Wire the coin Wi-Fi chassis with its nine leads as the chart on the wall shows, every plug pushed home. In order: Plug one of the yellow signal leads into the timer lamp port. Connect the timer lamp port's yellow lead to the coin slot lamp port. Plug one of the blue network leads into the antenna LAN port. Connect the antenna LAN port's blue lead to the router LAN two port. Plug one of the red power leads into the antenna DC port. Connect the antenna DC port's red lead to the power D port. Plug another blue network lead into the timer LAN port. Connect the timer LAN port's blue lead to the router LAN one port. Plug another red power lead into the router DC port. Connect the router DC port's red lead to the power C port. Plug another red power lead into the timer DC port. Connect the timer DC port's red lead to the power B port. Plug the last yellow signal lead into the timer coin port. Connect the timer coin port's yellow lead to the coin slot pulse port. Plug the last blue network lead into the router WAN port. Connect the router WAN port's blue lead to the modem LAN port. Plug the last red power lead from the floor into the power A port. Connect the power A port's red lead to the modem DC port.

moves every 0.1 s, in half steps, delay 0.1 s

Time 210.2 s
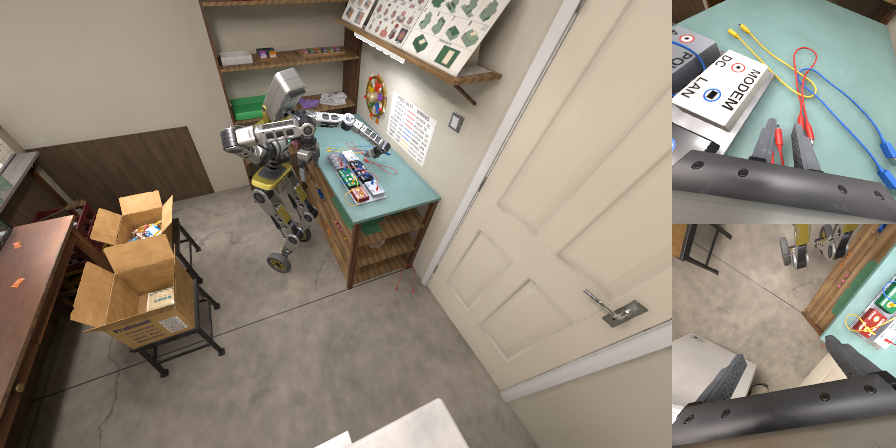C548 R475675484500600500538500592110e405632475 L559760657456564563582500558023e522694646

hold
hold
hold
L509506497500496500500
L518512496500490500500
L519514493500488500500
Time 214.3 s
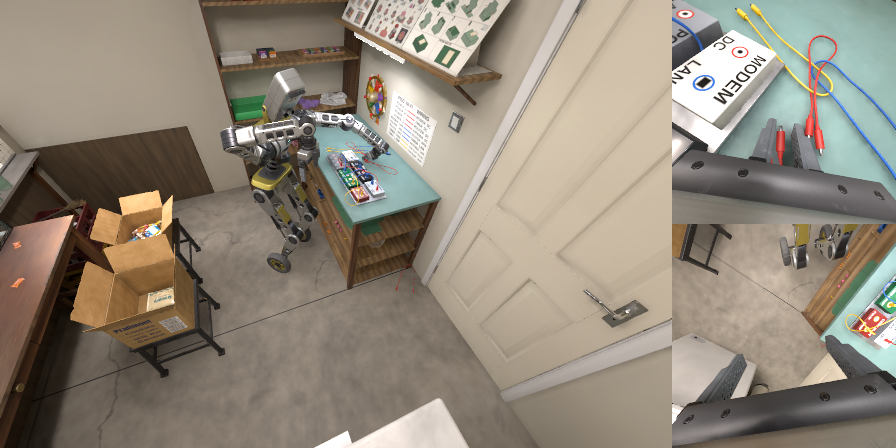C548 R475675484500600500538500592110e405632475 L557767660452569553575501567023e522695647

L510504492
L513500489
L513500489
L508502493
L502502495
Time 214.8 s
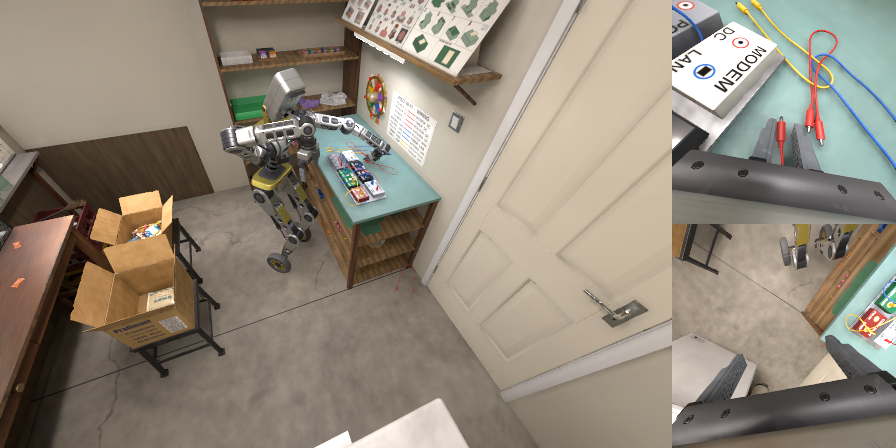C548 R475675484500600500538500592110e405632475 L559768658452569553575501567023e522699641

L499500498
hold
hold
L500500500500500500477
hold
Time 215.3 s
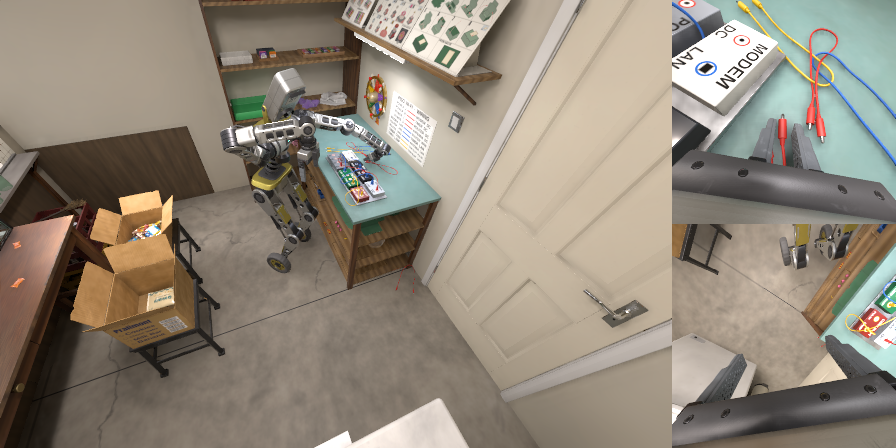C548 R475675484500600500538500592110e405632475 L559769657452569553575501567023e522700640

hold
hold
hold
hold
L499468498499502498500
L500436496498506494500
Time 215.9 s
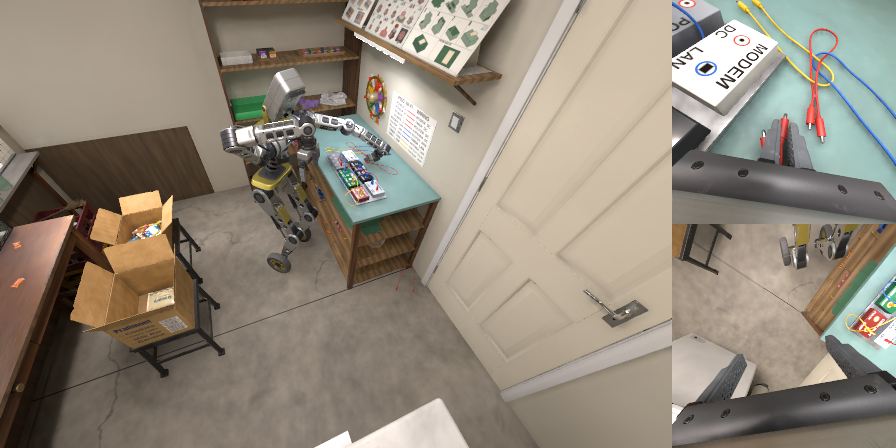C548 R476676484500600500538500592110e405632475 L559768657452569554575501566010e522699640

L500416489490514491500
L497408482482520487500
L497402474477526483500
L496400465470532483500
L494414455464538483500
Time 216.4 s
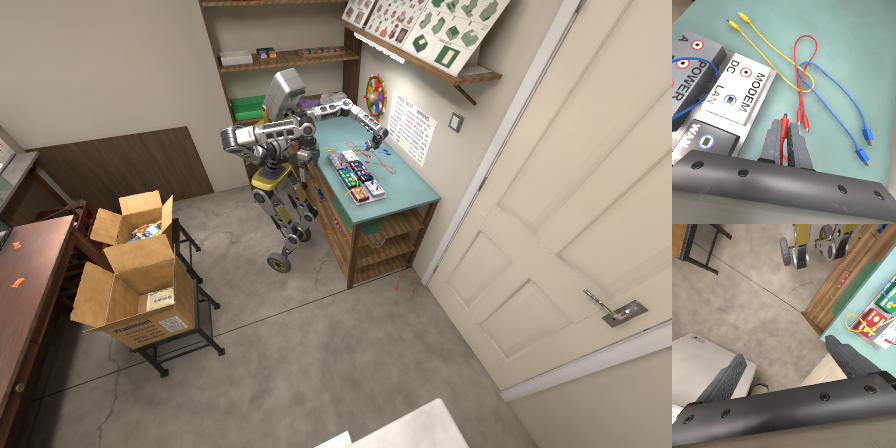C548 R475676484500600500538500592110e405632475 L559743652472582549586499551010e518677660

L494436449460542485500
L494458445459542487500
L494472443458542490500
L493484441455542493500
L492490439454542498500
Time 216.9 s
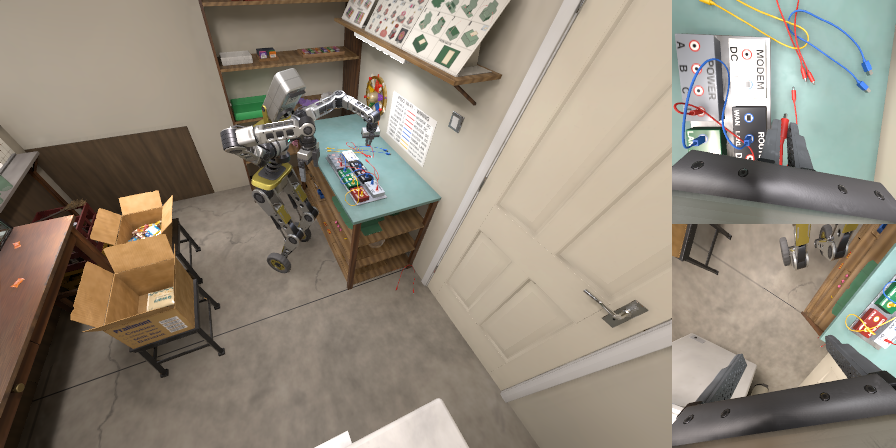C548 R475676484500600500538500592110e405632475 L557729638498598519599500514010e508671676

L492496437455542500500
L490500438455542504500
L488504440456542508500e496508506
L489506442457542510500
L489508442456542514500
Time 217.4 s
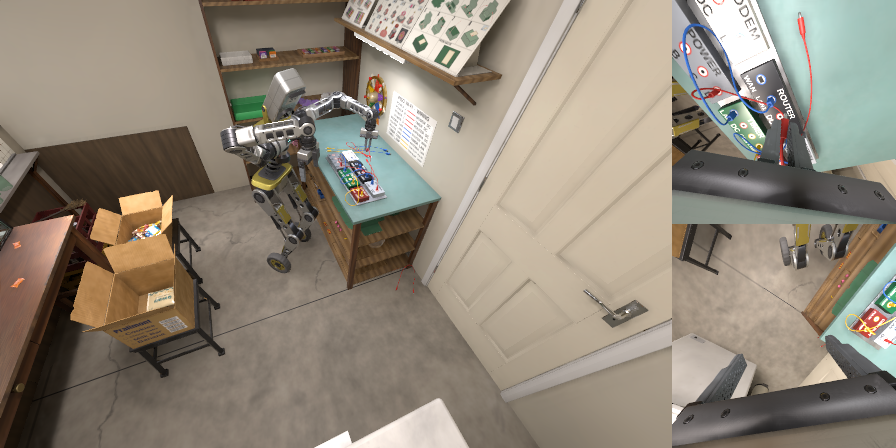C548 R475676484500600500538500592110e405632475 L555729621494597478596500473010e504674681

L489516447458542518500
L491528452461542521500
L491542459462542523500
L490564467468536523500
L492580478475530520500
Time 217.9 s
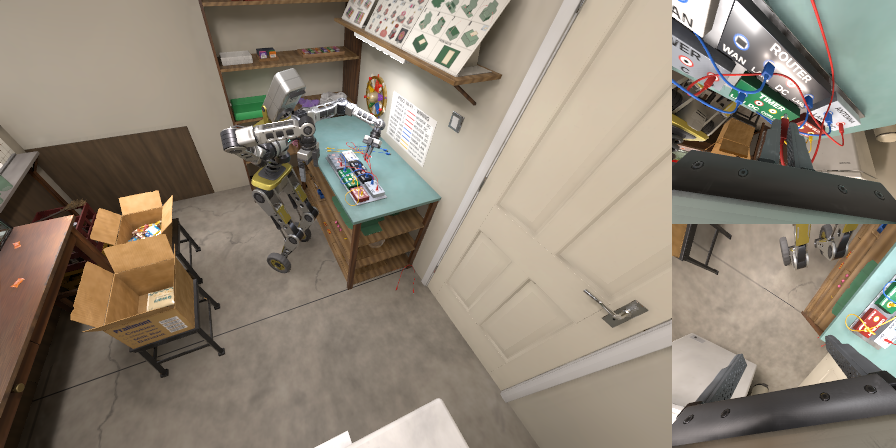C548 R475675484500600500538500592110e405632475 L552737607461579452578500438010e512681673

L496578489485518512500
L499566496495506504500
L500540500
L501516502
hold
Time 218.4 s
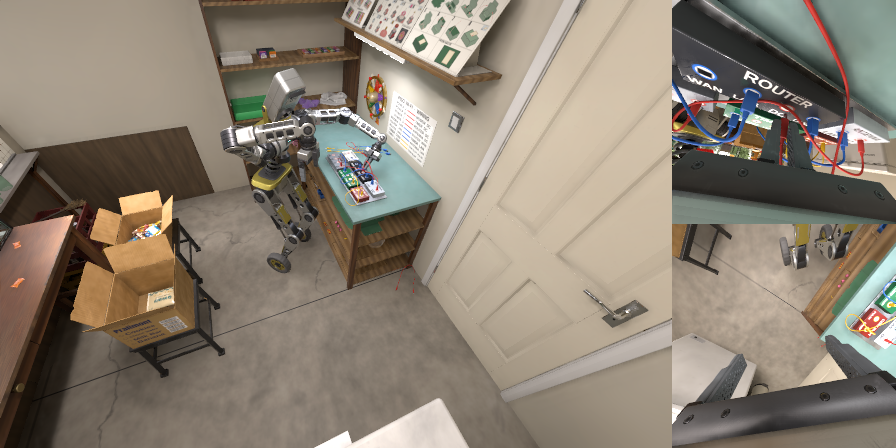C548 R475675484500600500538500592110e405632475 L551753605450570450571500429010e517692663

L500500500
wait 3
L500502500496502501500
L501504502495500504500
L500506500
L500508500
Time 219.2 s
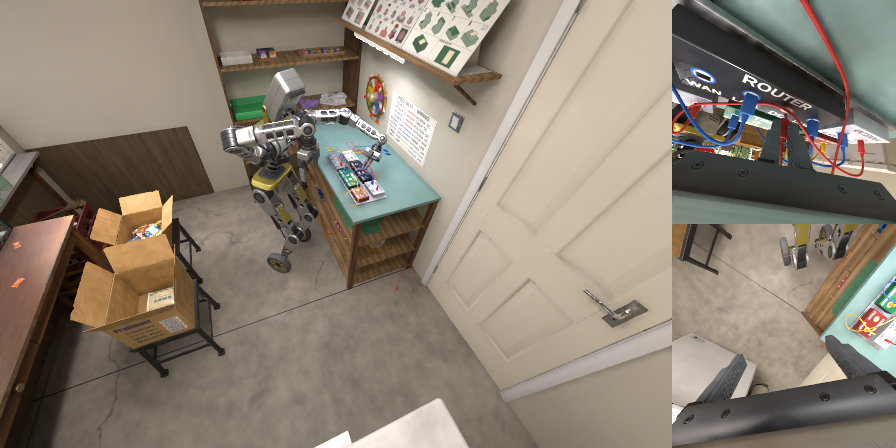C548 R475675484500600500538500592110e405632475 L551754605449569449571500429010e517693662

L500510500
L500512500
L498514501
L498518501
L498522501
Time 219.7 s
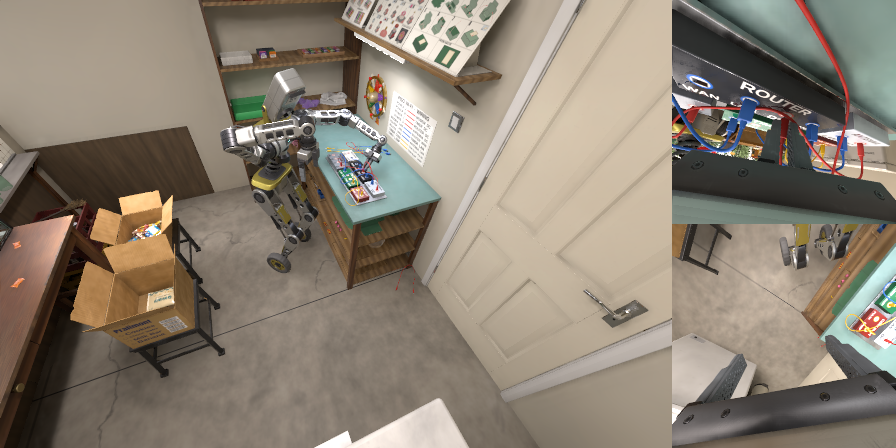C548 R475675484500600500538500592110e405632475 L551756605449568448571499429010e517694661

L498524501
hold
hold
L500508500
L500504500
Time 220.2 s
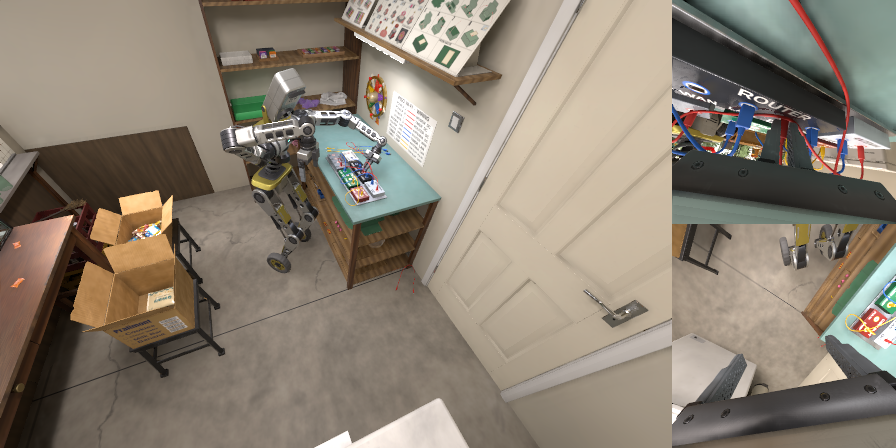C548 R475676484500600500538500592110e405632475 L551757605449568448571499429010e517695661

L500502500
hold
hold
L500502500500500500515
hold
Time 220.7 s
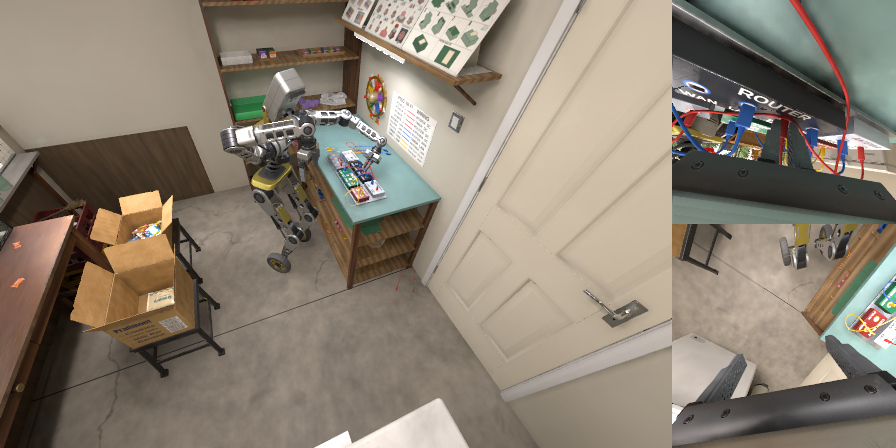C548 R475675484500600500538500592110e405632475 L551757605449569448571500429025e517695661

hold
hold
L500484500
L503452503
L507424508505500496500
L507408512513498489500
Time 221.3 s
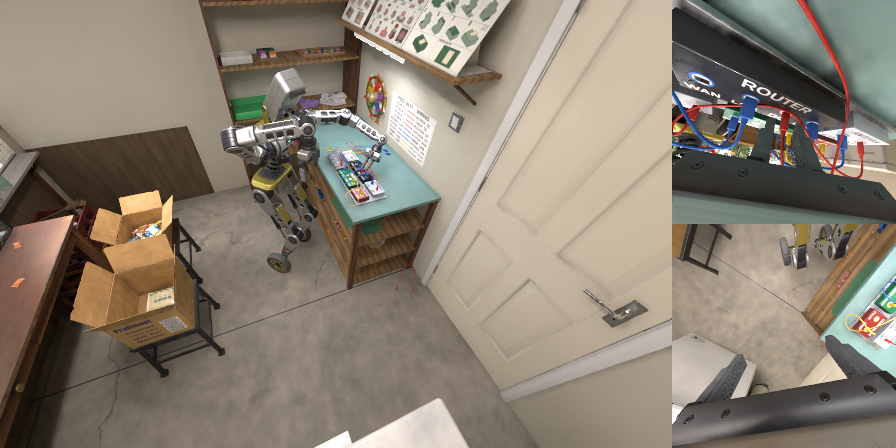C548 R476675484500600500538500592110e405632475 L551753606449569448571500429025e517692662

Re499500498 L508416516524494478503e482434539
L508442521535490468500
L509468524542486463500
L510484526544486462500
L509490531546484464500
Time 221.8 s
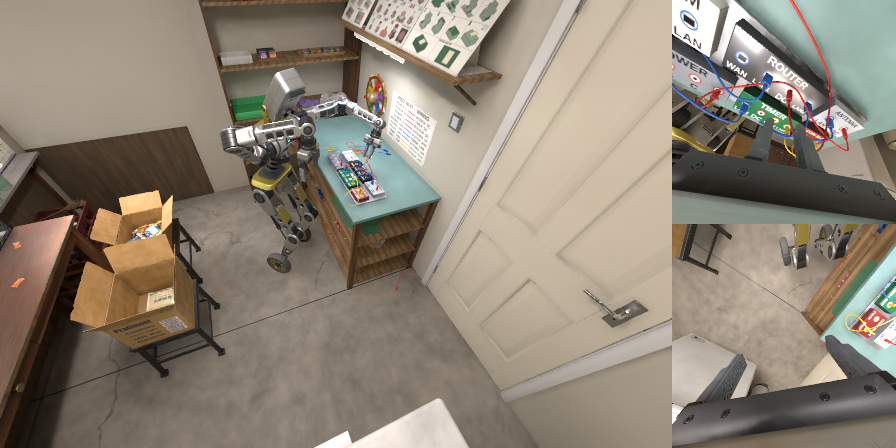C548 R475675484500600500538500592110e405632475 L554734611471590466576500435028e512677672

L510492539548480467500
L512492549545474471500
L514494561543470473500
L514496572544464480500
L515498582541458485500e497486499
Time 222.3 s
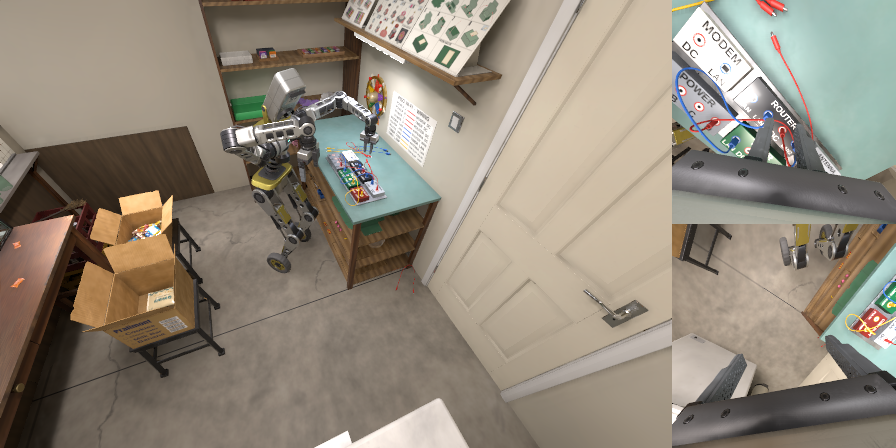C548 R475675484500600500538500592110e405632475 L557732623504600506588500453028e509671675

L516504588540454487500e500490496
L516512588540454492500e510498486
L512532579541456495500e521506471
L508558563546462498500
L506578545542470499500
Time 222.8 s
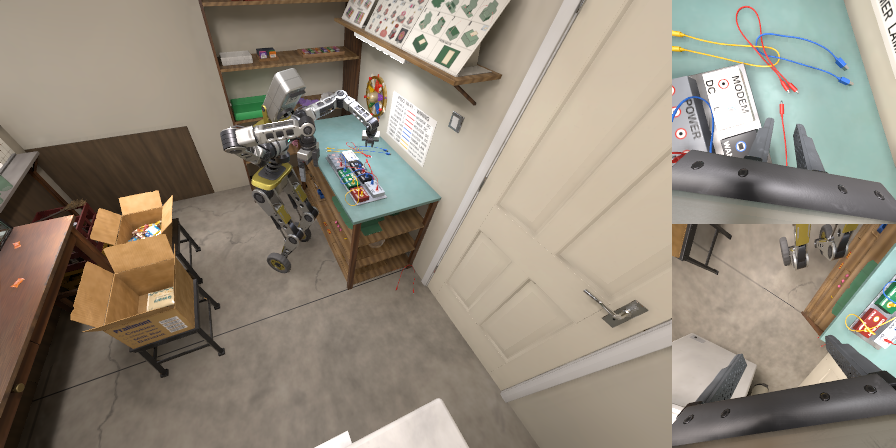C548 R475675484500600500538500592110e405633475 L561737648501587550600500498028e513671668

L503590526532480501500
L501588515520488501500
L500574506e516552475
L500548500
L500522500
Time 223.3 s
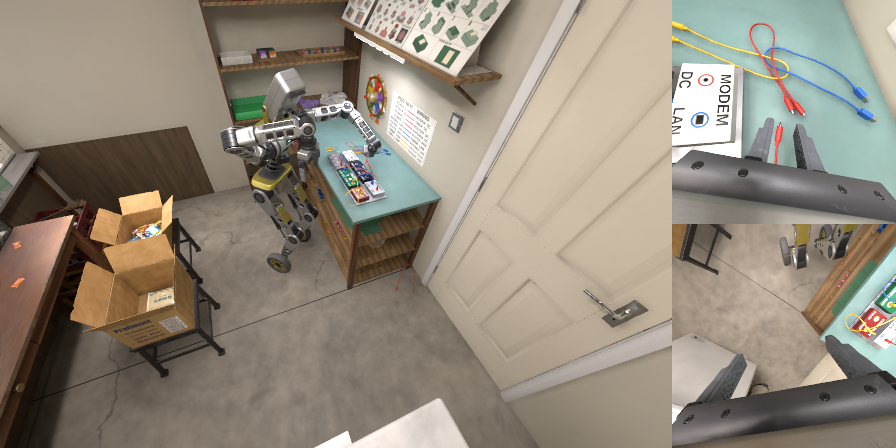C548 R476676484500600500538500592110e405633475 L562757653492574567599500512028e519681658

hold
hold
hold
hold
L497514499502498499500
L497528499
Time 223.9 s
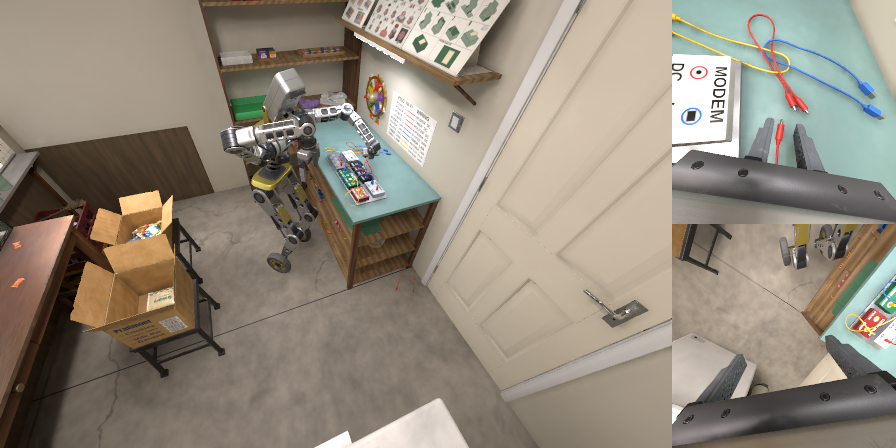C548 R475675484500600500538500592110e405633475 L562760653492574566599500512028e519683658

L499532498
L500528500
L500522500
L500514500
L500508500
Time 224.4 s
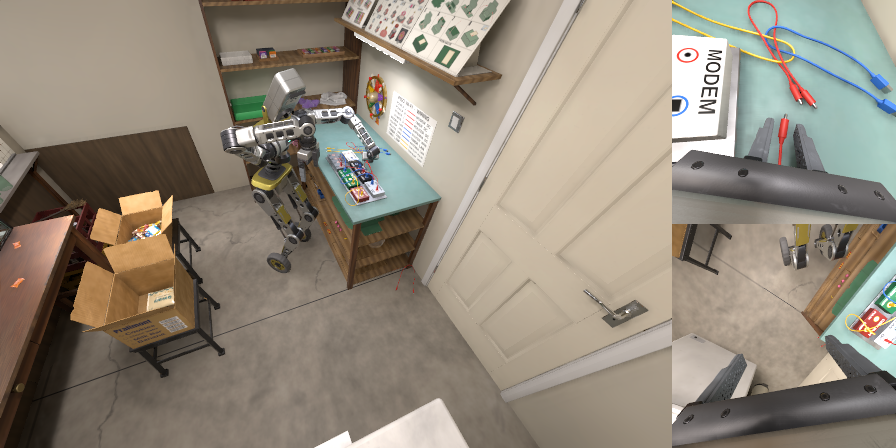C548 R475675484500600500538500592110e405633475 L561768653492574567599500512028e520687656

hold
hold
L500500500500500500471
hold
hold
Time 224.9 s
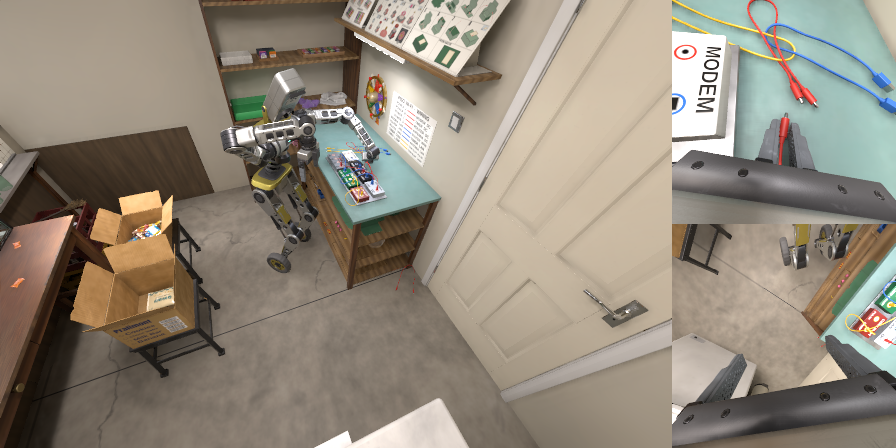C548 R475675484500600500538500592110e405633475 L561769653492574567599500512011e520688655

hold
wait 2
L497470499498500501500
L495436498494498500500
L490410495485496499500
L480400492478496498500
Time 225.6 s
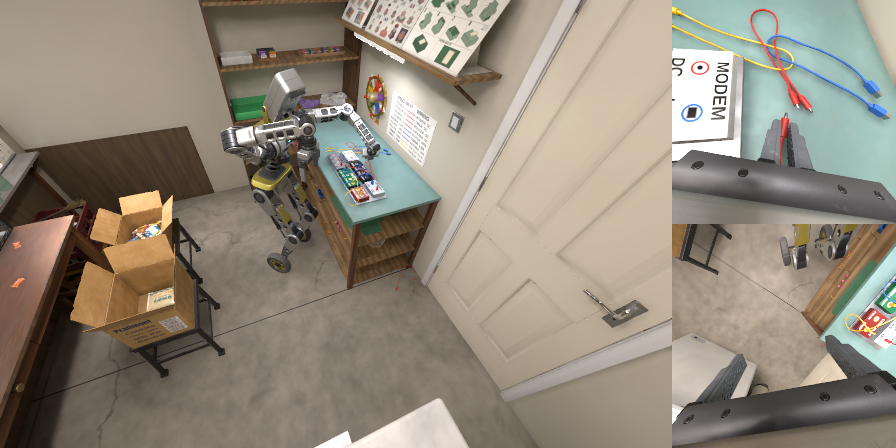C548 R475676484500600500538500592110e405633475 L561759653492576564599500513010e519684659

L471396490469494497500
L461398487462492495500
L444414480452490492500
L429434475445490490500
L421456472443490489500
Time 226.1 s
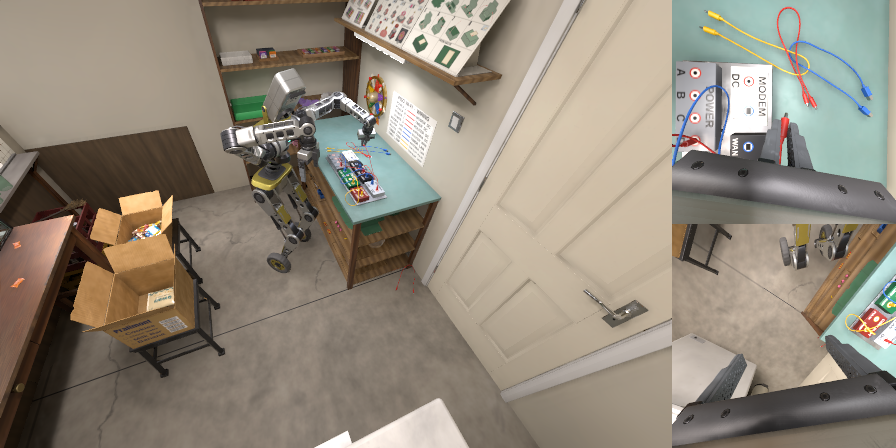C548 R476676484500600500538500592110e405633475 L549733648495595531598499519010e505674681

L416476469440490488500
L413490468440490488500
L413500468439488486500
L416508469439490484500e358582542
L419514470441490484500e346594521
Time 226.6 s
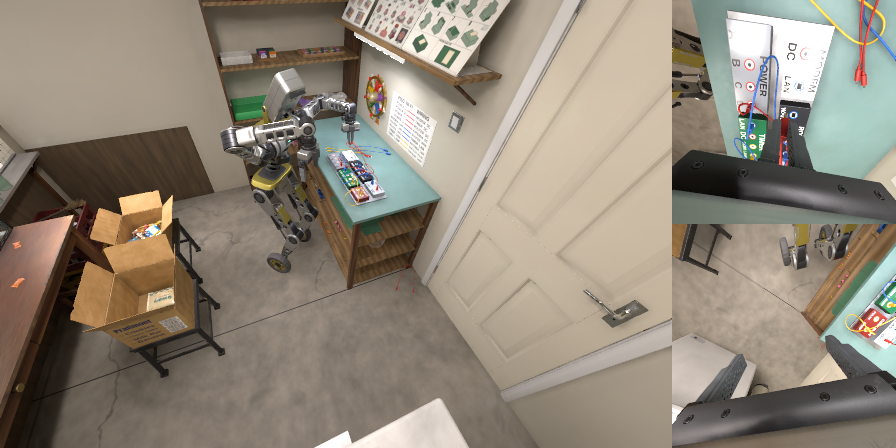C548 R476675484500600500538500592110e405633475 L526728640508597476596499529010e475687701

L428530471442490481500e336596495
L440548475444490482500e333590470
L460570483454492485500e363554463
L477584489468494488500e408508477
L489578498485496493500e459472498
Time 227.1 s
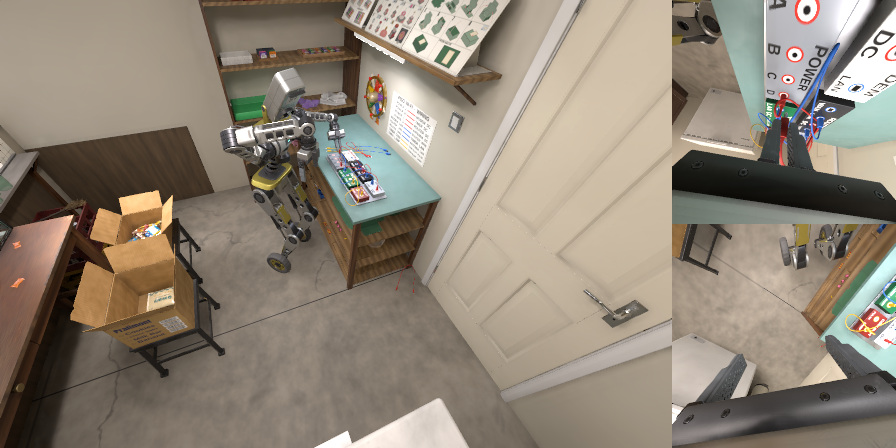C548 R475676484500600500538500592110e405632475 L510742634525571435593501537010e433710699

L496562501e496464512
L499536503500500500500e511470513
Le507480508
L500502500
hold
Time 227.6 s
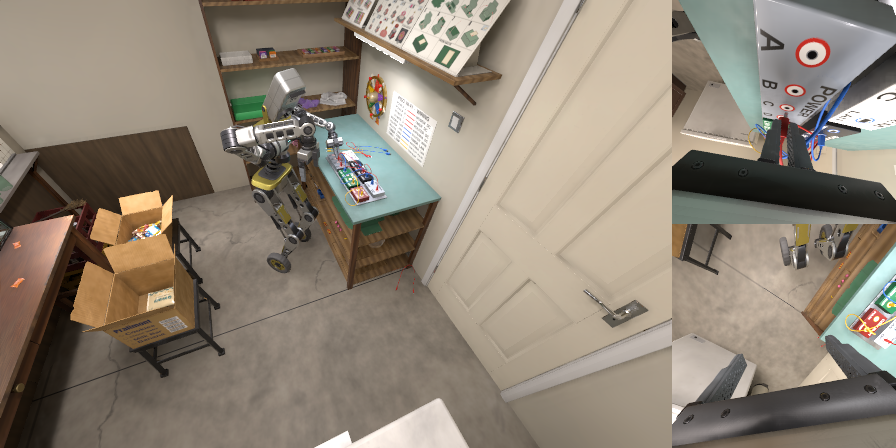C548 R475675484500600500538500592110e405632475 L509753634528568432593500538010e429703701

hold
hold
hold
L500502500e501492504
L498506501e504486505
L498508501e504486505
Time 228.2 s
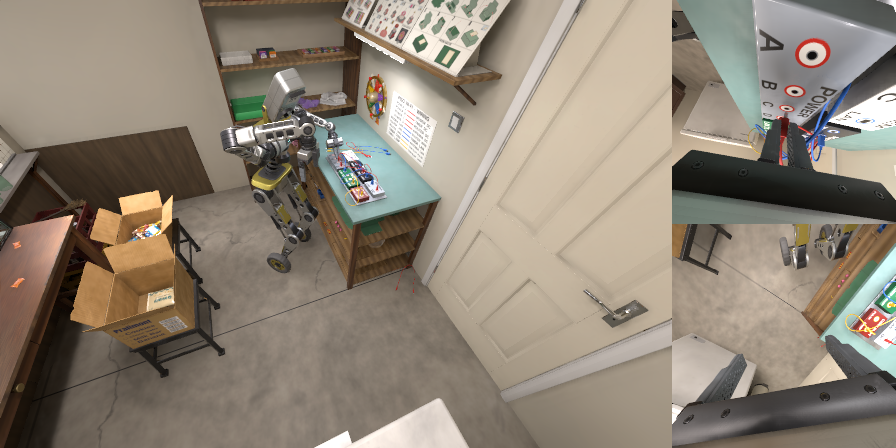C548 R475675484500600500538500592110e405632475 L509753634528568432593500538010e430701701

L500506500e508486505
L500508500e508488505
L500512500e508488505
L500514500e511484507
L500518500e513488506
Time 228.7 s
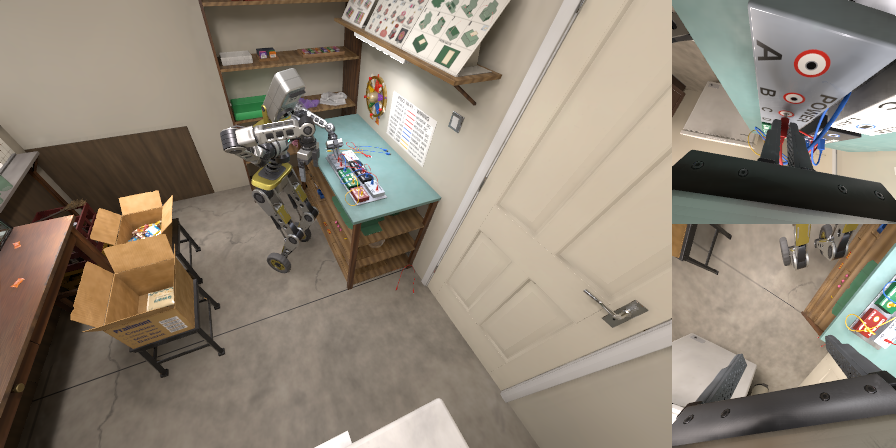C548 R475675484500600500538500592110e405632475 L509755634528568432593500538010e432699702

L500520500e510498503
L500522500e510500503
L500520500
L501514502503500501500
L501508502
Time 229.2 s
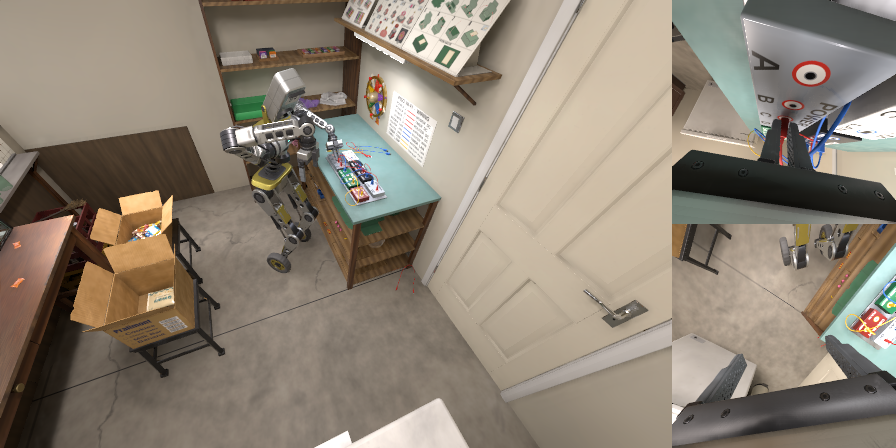C548 R475675484500600500538500592110e405633475 L509757634528567431593500538010e433697703

L501504502
L500502500
hold
hold
L501502502502500499515
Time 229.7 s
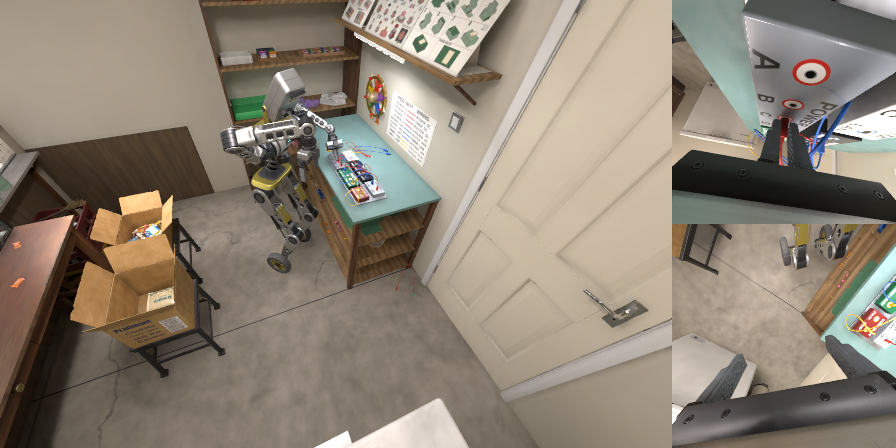C548 R475675484500600500538500592110e405633475 L509757634528568432593500538010e433697703

hold
hold
hold
L498482501
L497448503e482490496
